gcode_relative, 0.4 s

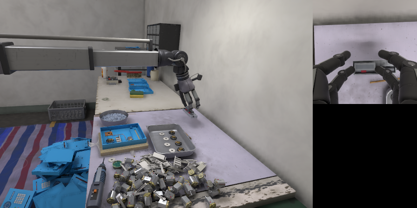R 834 -688 97, 26 -27 -93, -72 -70 0, 52, tips 18 -34 147, 18 34 147, -18 28 148, -18 -29 149. Camera 8 -934 415, 82 44 -36, 49 -87 5

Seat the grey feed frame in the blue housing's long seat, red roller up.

G91 G1 X-7.6 Y6.6 Z3.1 A-1.4 B-1.3 C4.0 S52.7
